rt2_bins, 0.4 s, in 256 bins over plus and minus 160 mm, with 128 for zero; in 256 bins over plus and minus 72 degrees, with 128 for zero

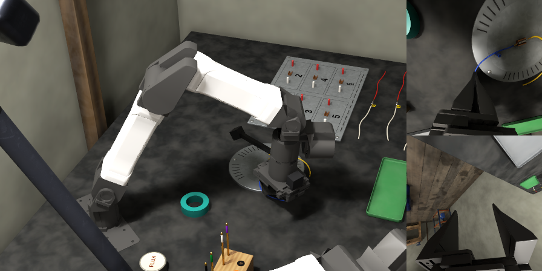R 300 -307 123, 70 4 -72, 11 98 16, 75. L 385 162 24, -1 11 -99, 100 7 -1, 0. Camera -276 -746 1017, 39 70 -60, 85 -53 -5

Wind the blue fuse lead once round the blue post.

0 128 128 128 128 128 128 0 139 125 133 121 128 158 254
